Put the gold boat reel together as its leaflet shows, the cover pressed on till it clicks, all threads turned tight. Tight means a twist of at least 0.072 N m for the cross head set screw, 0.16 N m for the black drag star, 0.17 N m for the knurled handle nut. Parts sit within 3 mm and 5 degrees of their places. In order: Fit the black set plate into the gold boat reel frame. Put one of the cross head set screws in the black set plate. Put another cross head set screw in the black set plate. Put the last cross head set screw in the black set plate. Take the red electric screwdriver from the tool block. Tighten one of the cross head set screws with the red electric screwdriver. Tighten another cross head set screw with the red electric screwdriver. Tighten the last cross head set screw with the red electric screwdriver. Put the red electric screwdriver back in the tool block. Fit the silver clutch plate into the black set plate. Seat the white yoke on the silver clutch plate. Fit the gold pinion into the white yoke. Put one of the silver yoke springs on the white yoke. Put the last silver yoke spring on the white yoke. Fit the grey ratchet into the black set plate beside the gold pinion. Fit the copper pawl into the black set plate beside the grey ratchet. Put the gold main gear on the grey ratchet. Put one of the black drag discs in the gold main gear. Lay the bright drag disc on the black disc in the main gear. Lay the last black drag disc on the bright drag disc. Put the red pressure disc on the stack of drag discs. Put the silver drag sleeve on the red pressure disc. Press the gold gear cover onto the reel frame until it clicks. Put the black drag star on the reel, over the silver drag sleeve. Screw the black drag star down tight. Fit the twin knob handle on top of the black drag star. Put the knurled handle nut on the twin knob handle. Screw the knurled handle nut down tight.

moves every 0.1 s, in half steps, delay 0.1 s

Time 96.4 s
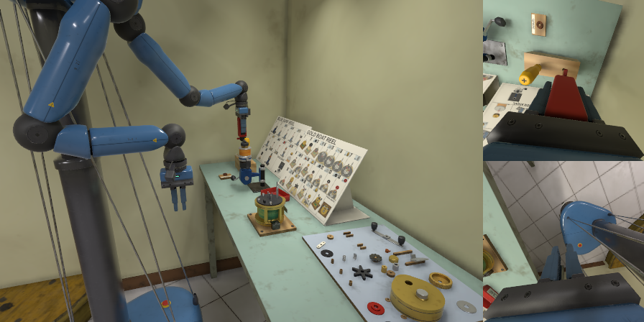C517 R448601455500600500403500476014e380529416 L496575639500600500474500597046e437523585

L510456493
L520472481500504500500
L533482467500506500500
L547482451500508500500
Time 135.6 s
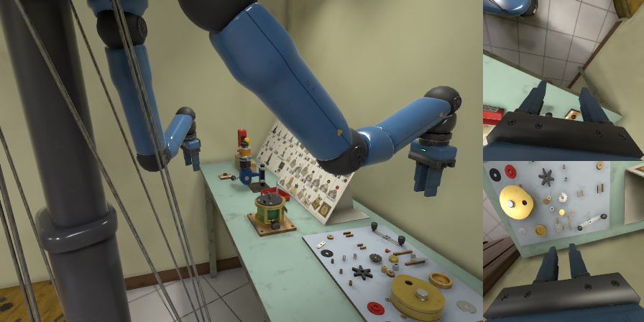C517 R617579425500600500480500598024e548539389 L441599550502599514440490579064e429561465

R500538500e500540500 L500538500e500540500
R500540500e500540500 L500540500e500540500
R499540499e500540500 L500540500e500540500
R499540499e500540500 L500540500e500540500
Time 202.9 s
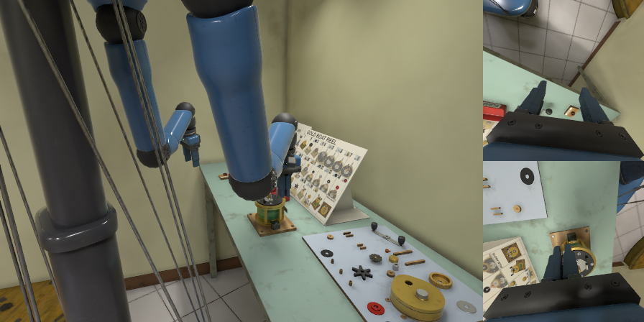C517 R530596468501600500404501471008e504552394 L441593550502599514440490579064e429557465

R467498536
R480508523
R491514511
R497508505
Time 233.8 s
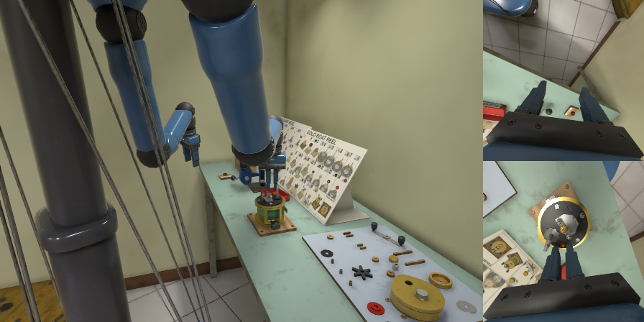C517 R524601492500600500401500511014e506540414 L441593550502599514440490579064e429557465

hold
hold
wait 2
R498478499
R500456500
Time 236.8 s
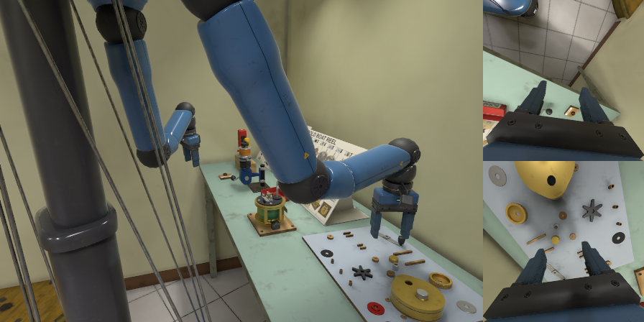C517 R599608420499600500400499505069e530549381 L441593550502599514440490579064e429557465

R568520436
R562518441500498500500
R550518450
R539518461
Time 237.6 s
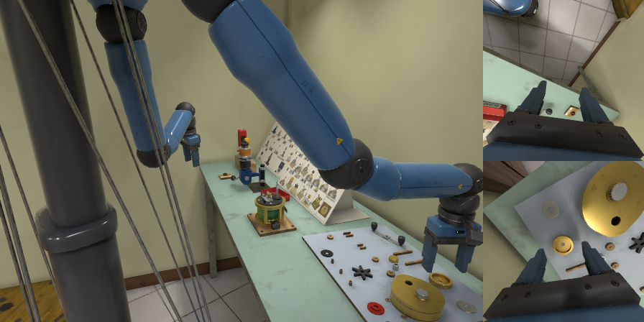C517 R620618400499600500400499503069e547540377 L441593550502599514440490579064e429557465

hold
hold
hold
R497510501500500500486
R497522501
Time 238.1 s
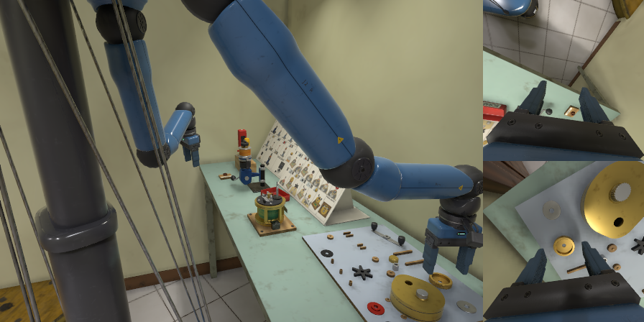C517 R621619400500600500400500503069e547539377 L441593550502599514440490579064e429557465

R500528500
R502528501
R502524501
R498518499
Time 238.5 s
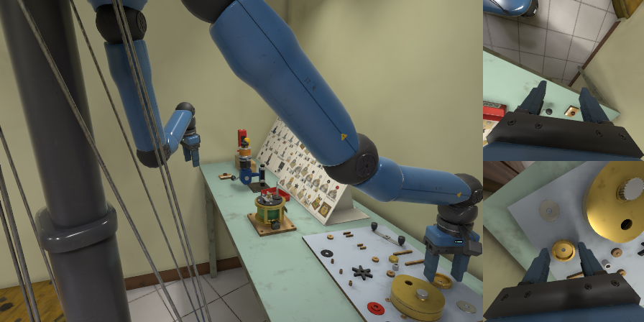C517 R621625400500600500400500503055e550537378 L441593550502599514440490579064e429557465

R498510499
hold
hold
R500500500500500500486
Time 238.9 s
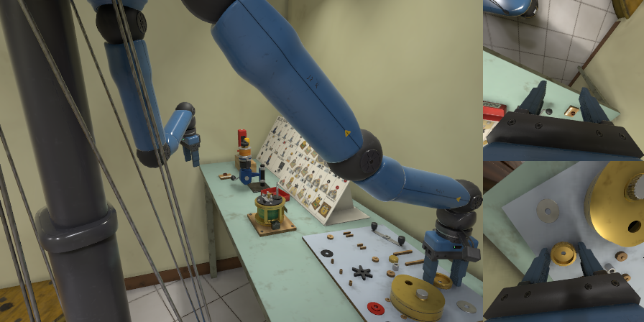C517 R620627400500600500400500503055e550536378 L441593550502599514440490579064e429557465

R500500500
hold
hold
hold
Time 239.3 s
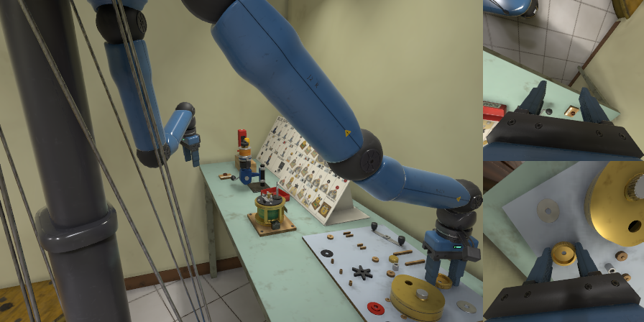C517 R621627400500600500400500503045e551536378 L441593550502599514440490579064e429557465

hold
R499478502500498500500
R494460506500496500500
R479458520500492500500
R461466535500484500500
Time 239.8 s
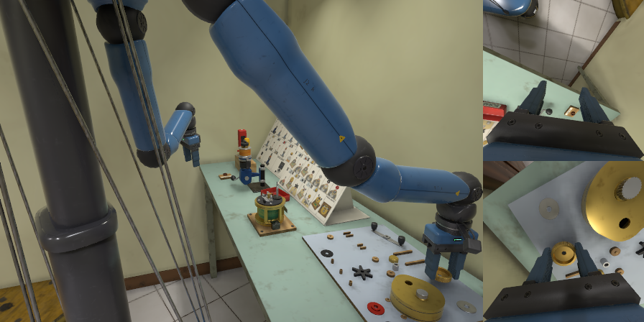C517 R619622401500600500400500501045e548539377 L442593550502599514440490579064e429557465

R446472549500476500500
R435474559500472500500
R429472565500470500500
R426470568500470500500
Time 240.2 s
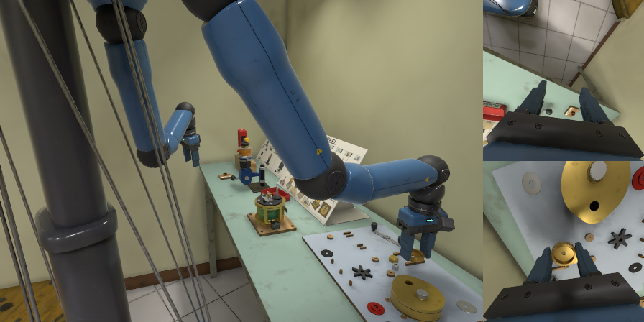C517 R607615412501600500402501482045e536546379 L441593550502599514440490579064e429557465

R426470568499470502500
R426472568499468502500
R426472570502468501500
R425472569502468501500
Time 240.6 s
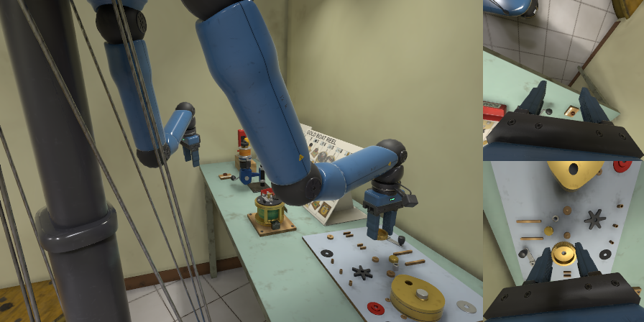C517 R588608430501600500410500456045e523551383 L441593550502599514440490579064e429557465

R426470570500468500500
R425470569499468502500
R426470568501468503500
R427470569502468501500
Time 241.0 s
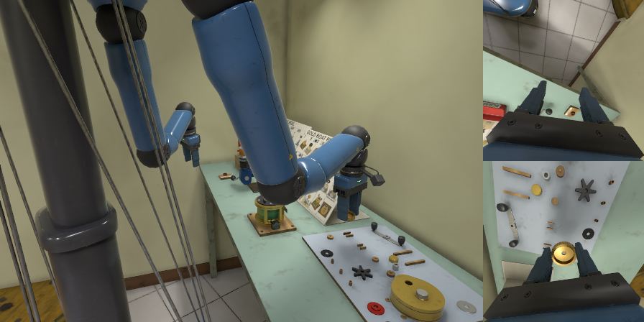C517 R573602443500600499422500438045e518552386 L441593550502599514440490579064e429557465

R426470570500468500500
R425470569500468500500
R425470569502468501500
R427470569501468503500
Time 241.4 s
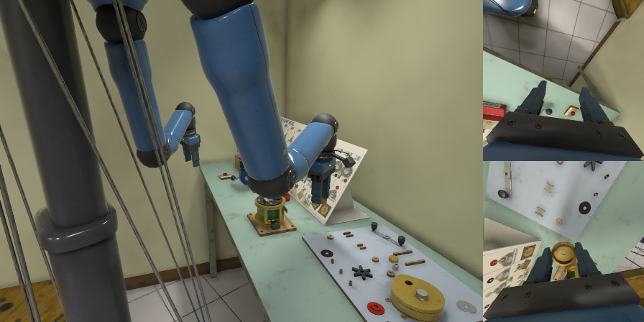C517 R556596459501600500440500420045e514551392 L441593550502599514440490579064e429557465

R427470569499470502500
R427472566500470500500
R434474561502472501500
R443478554502476501500
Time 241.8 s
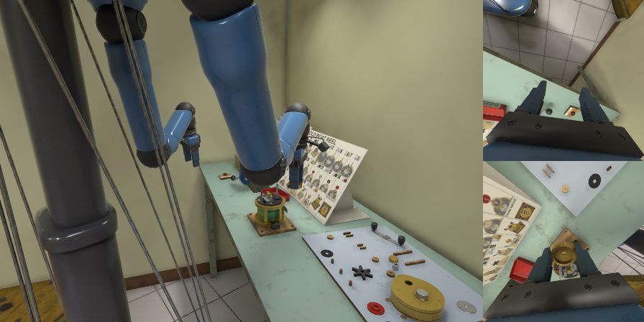C517 R540589474500600500461500408045e510548401 L441593550502599514440490579064e429557465

R450484545500478500500
R461492535500484500500
R475504523502490501500
R487512511502494501500
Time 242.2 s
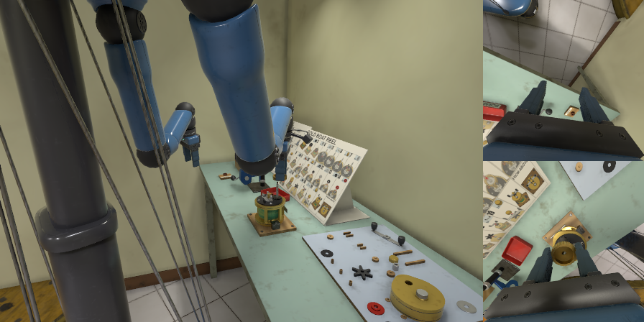C517 R530587483500600500475500403045e508544408 L441593550502599514440490579064e429557465

R495510504
hold
R500498500500500500500
hold
hold
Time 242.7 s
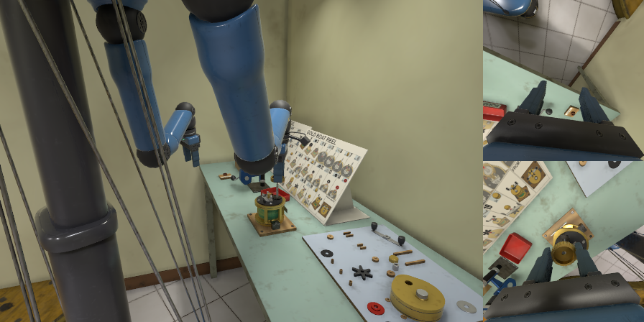C517 R529589484500600500476500403045e507544409 L441593550502599514440490579064e429557465

hold
R500500500
R500502500
R498506499
R498508499
R500510500
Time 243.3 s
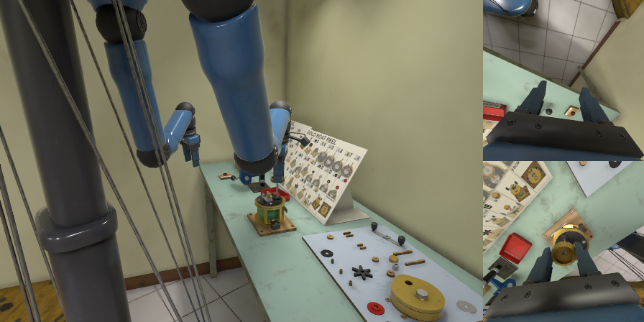C517 R529589484500600500476500403045e507544409 L441593550502599514440490579064e429557465

R500510500
R501508498
R499508497
R498510499
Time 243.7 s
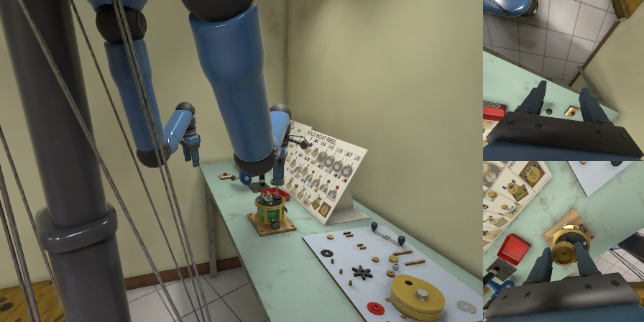C517 R529592484500600500476500403045e507544408 L441593550502599514440490579064e429557465

R500510500
R500510500
R500510500
R500510500
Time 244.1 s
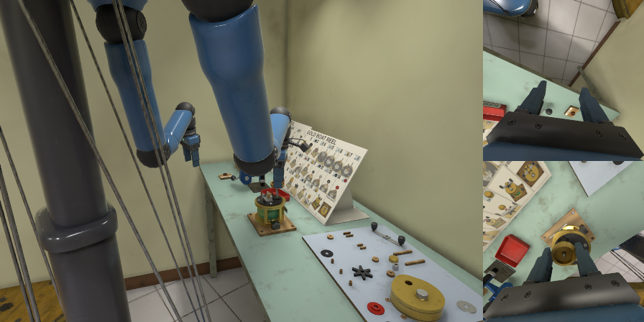C517 R529595484500600500476500403045e507544408 L441593550502599514440490579064e429557465

R500510500
R500510500
R500508500
R500508500
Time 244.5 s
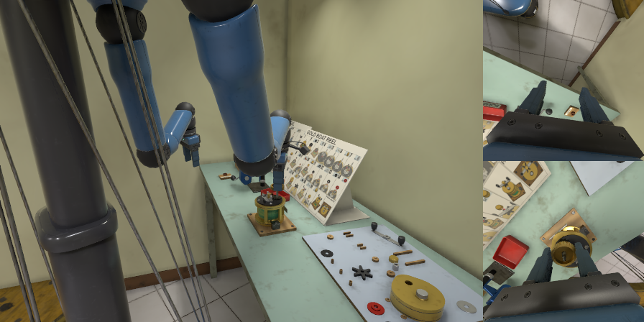C517 R529597484500600500476500403045e507544408 L441593550502599514440490579064e429557465

R500510500
R500510500
R500510500
R500510500
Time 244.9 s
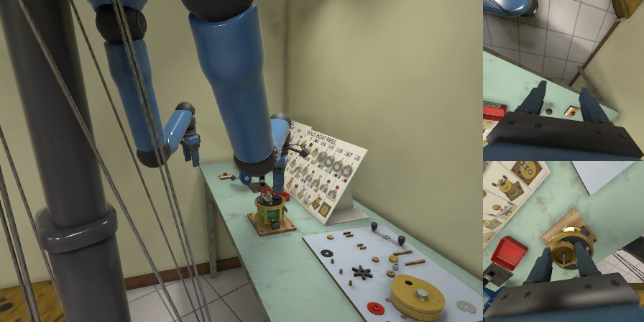C517 R529599484500600500476500403045e507544408 L441593550502599514440490579064e429557465

R500510500
R500508500
R500508500
R500510500
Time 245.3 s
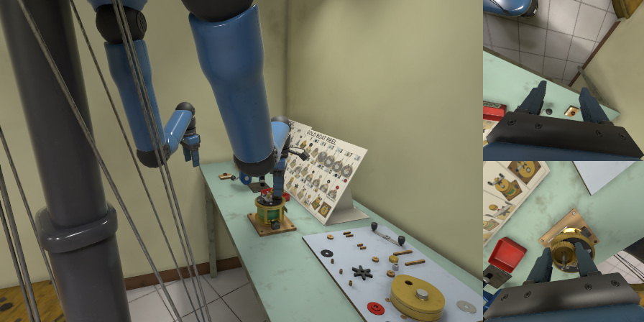C517 R529601484500600500476500403045e507545408 L441593550502599514440490579064e429557465

R500510500
R500510500
R500510500
R500506500
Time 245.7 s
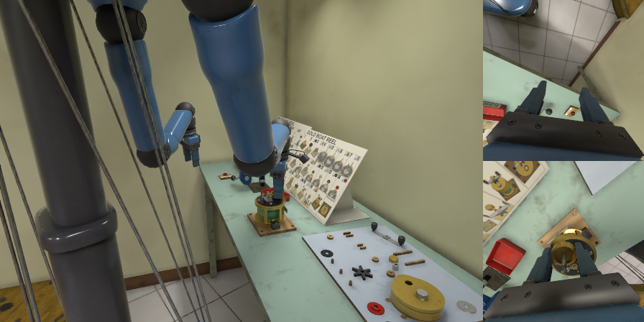C517 R529604484500600500476500403045e507545408 L441593550502599514440490579064e429557465

R500502500
hold
hold
R498502499500500500510
R498502499500500500507
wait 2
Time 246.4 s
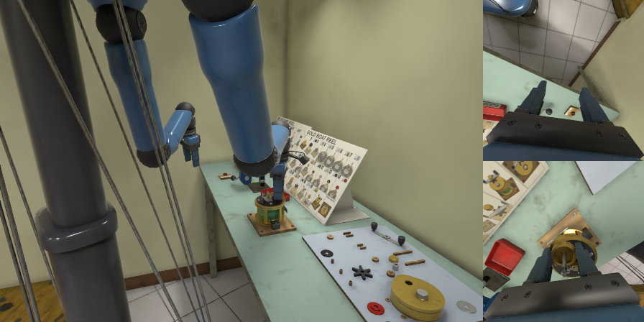C517 R529605484500600500476500403047e507545408 L441593550502599514440490579064e429557465

R500502500
hold
R500488500
R500468500
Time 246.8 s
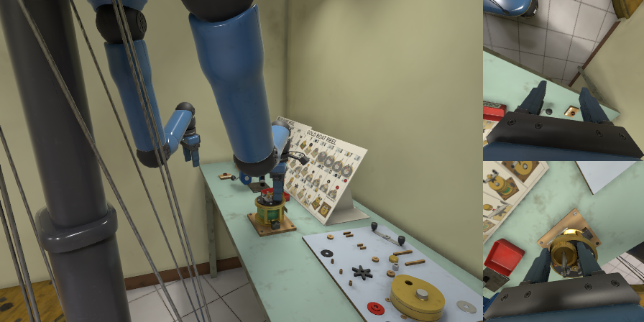C517 R529604484500600500476500403052e507545408 L441593550502599514440490579064e429557465

R500452500
R500440500
R500440496
R503448490
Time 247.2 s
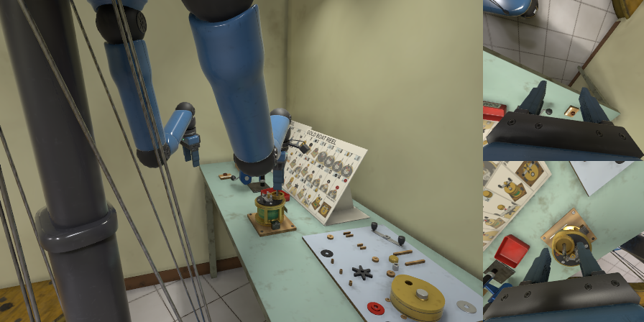C517 R529593484500600500476500403052e507544408 L441593550502599514440490579064e429557465

R512468479500504500506
R520490465500506500500
R528508452499508502500
R534520441500510500500
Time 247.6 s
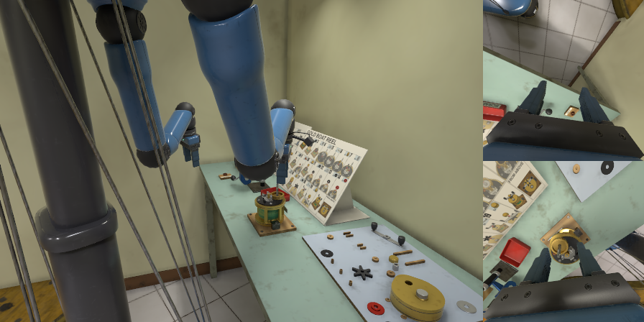C517 R532588479500600501473501404054e507546405 L441593550502599514440490579064e429557465

R540532431498512499500
R544542426498514499500
R545548424500514500500
R545550424500512500500
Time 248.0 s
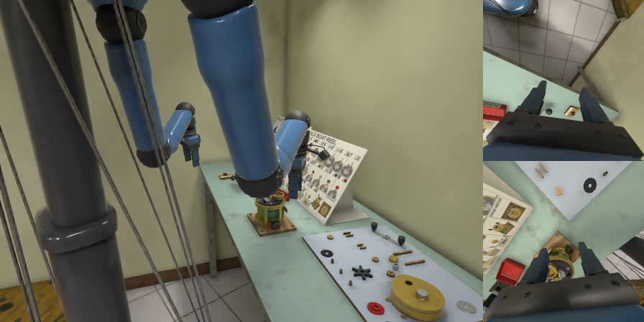C517 R541596463500600500464500407058e508551394 L441593550502599514440490579064e429557465

R545550424500512500500
R543550423500514500500
R540548428498514499500
R538544434498510499500
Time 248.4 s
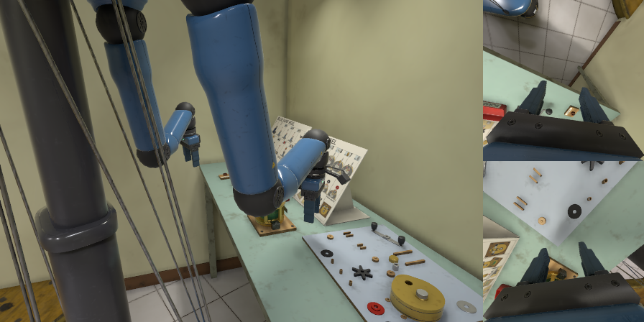C517 R551607446499600500454500411058e507555381 L441593550502599514440490579064e429557465

R533540443501510498500
R527534453501508498500
R519530467498506499500
R511528481
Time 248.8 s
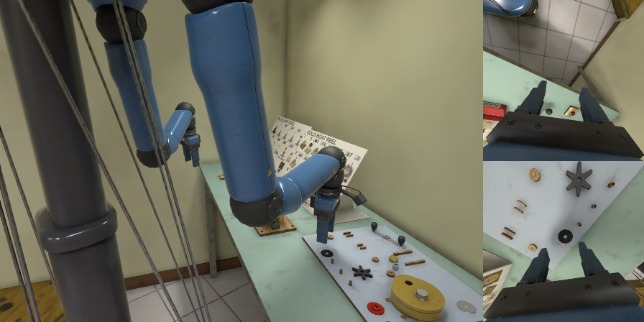C517 R558616434500600500448500414058e505557374 L441593550502599514440490579064e429557465

R505520491
hold
R500500500
hold
hold
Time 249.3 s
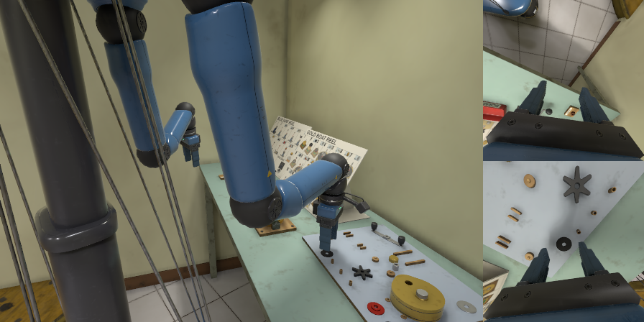C517 R559619432500600500448500415058e505557374 L441593550502599514440490579064e429557465

hold
R497512501500500500486
R497522501
R498528499
R500528500
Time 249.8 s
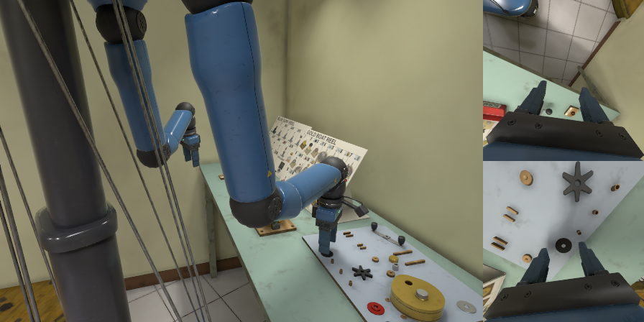C517 R559623433500600500448500415058e505557374 L441593550502599514440490579064e429557465

R500524500
R500520500
hold
R500502500
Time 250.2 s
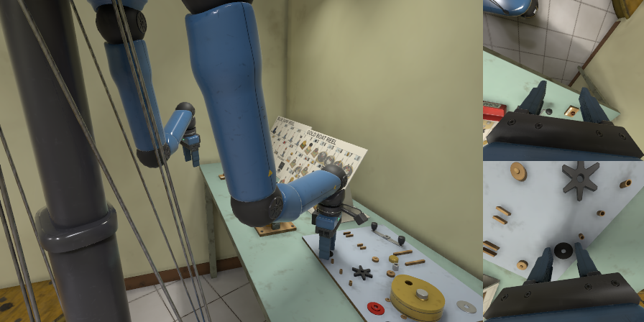C517 R559628433500600500448500415044e506557374 L441593550502599514440490579064e429557465

R500500500500500500486
hold
hold
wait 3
R497480501
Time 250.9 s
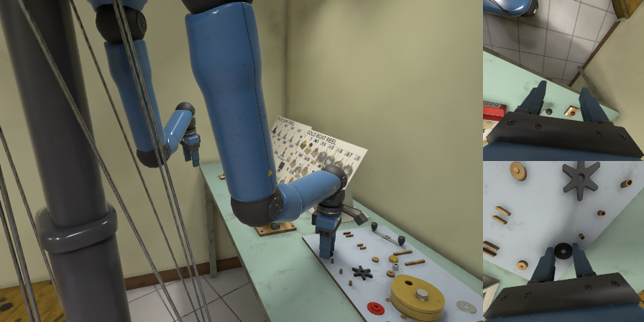C517 R559628433500600500448500415035e506557374 L441593550502599514440490579064e429557465

R494458506500498500500
R486450524500494500500
R475450543500488500500
R465446560500484500500
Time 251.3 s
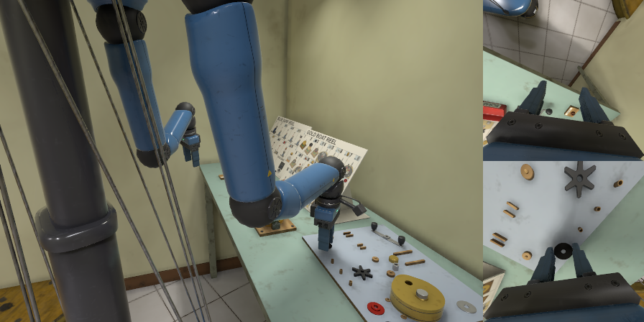C517 R557621435500600500450500414035e505557375 L441593550502599514440490579064e429557465

R459444571499482502500
R456444574499480502500
R455444576502480501500
R455444573502480501500
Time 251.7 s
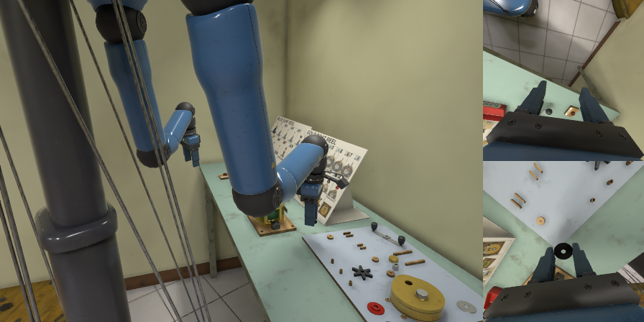C517 R548608450500600499462500407035e506555382 L441593550502599514440490579064e429557465

R455442573500480500500
R456444574500480500500
R458448572501480503500
R461454567501482503500
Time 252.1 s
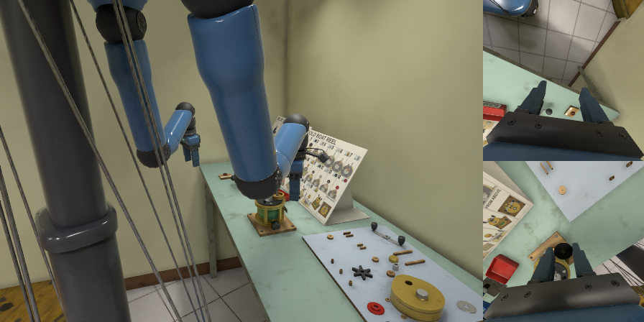C517 R538596467501600500477500403035e507551394 L441593550502599514440490579064e429557465

R463464559500484500500
R468478551500486500500
R475490543500488500500
R484504528502492501500
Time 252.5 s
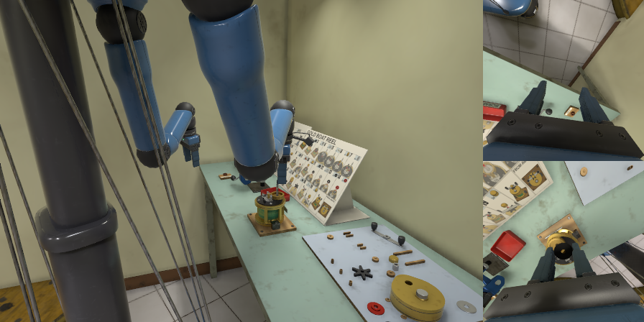C517 R530588480500600499490499401035e507546406 L441593550502599514440490579064e429557465

R492512514
R497510505
hold
hold
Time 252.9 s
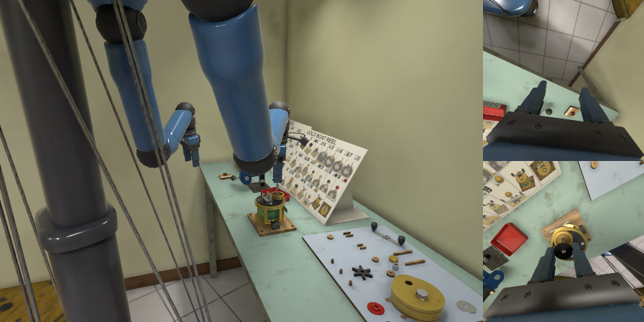C517 R528590485500600500493500400035e507544409 L441593550502599514440490579064e429557465

hold
R498500499
hold
hold
hold
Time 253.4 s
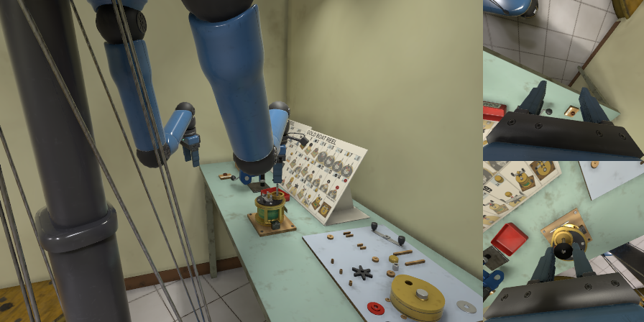C517 R528590485500600500493500400035e506544409 L441593550502599514440490579064e429557465

R500500500
R500502500
R500506500
R500508500
R500510500
R500510500
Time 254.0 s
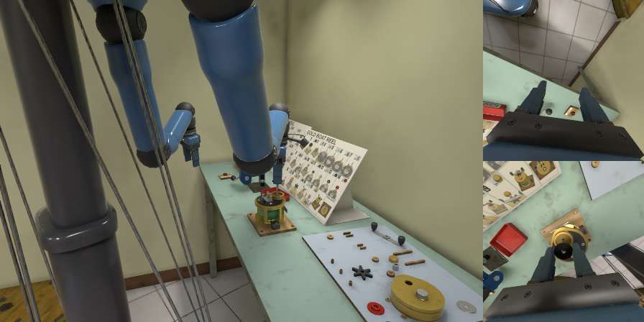C517 R528591485500600500493500400035e506544408 L441593550502599514440490579064e429557465

R498510499
R498510499
R501510498
R501512498
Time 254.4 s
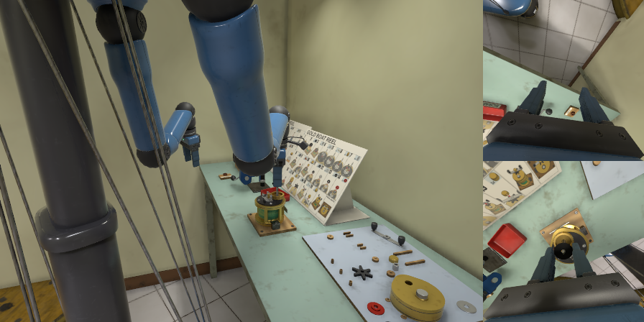C517 R528594485500600500493500400035e506544408 L441593550502599514440490579064e429557465

R500512500
R500510500
R500510500
R500510500
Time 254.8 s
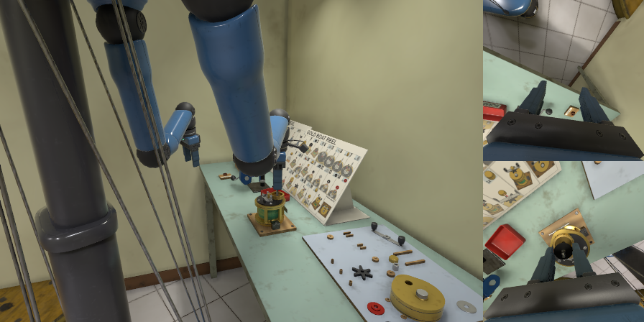C517 R528596485500600500493500400035e506544408 L441593550502599514440490579064e429557465

R500510500
R500510500
R500510500
R500510500
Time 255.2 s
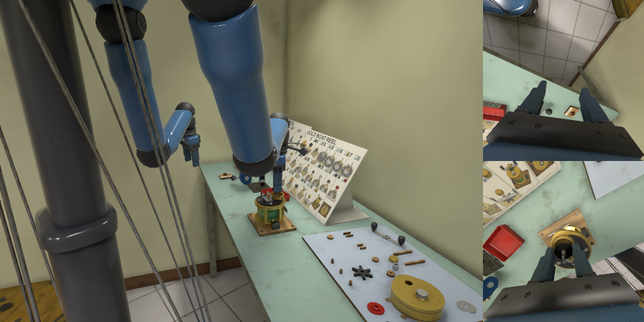C517 R528598485500600500493500400035e506545408 L441593550502599514440490579064e429557465

R500510500
R500510500
R500510500
R500510500
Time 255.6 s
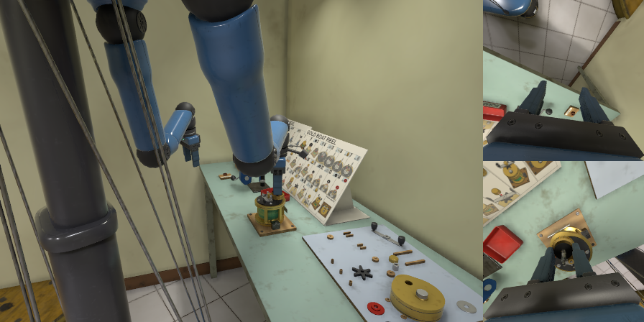C517 R528601485500600500493500400035e506545408 L441593550502599514440490579064e429557465

R500508500
hold
hold
hold
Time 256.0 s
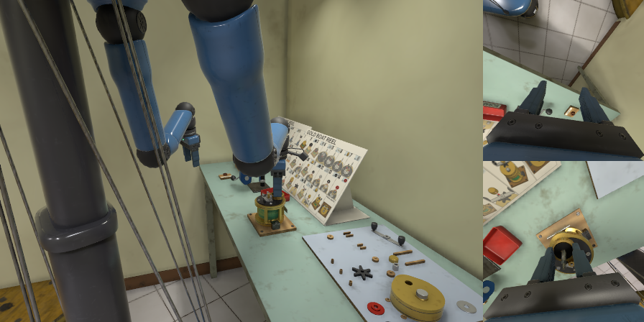C517 R528603485500600500493500400035e506545408 L441593550502599514440490579064e429557465

R500498500500498500510
R500500500500498500506
hold
hold
hold
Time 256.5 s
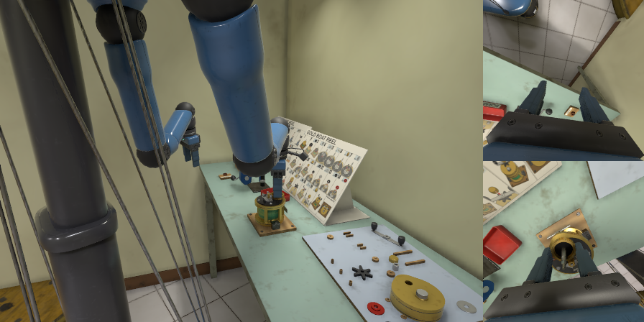C517 R528603485500600500494500400045e506545408 L441593550502599514440490579064e429557465

hold
R498488499
R498466499
R500450500
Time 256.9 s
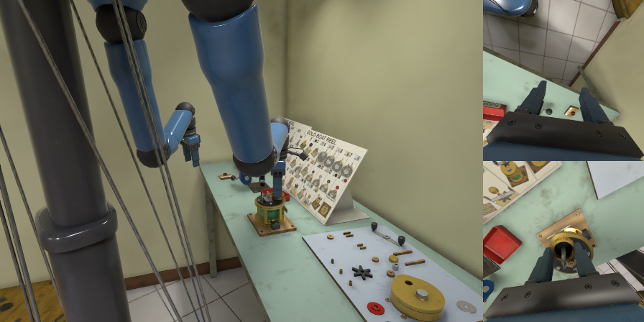C517 R528602485500600500494500400041e506545408 L441593550502599514440490579064e429557465

R500442500
R506448494500502500500
R515462483500506500500
R527482470498508499517
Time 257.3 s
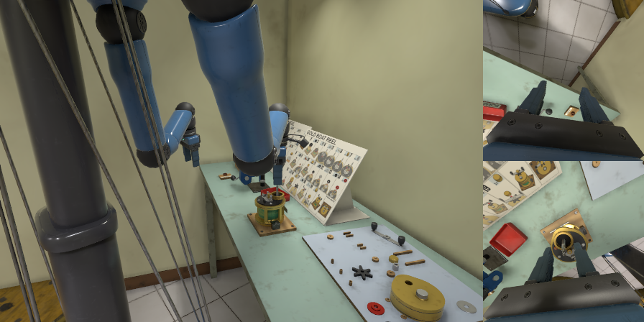C517 R528589484500600501493501400041e507545407 L441593550502599514440490579064e429557465

R538500459498512499500
R549510448500514500500
R559516435500518500500
R566518427500520500500
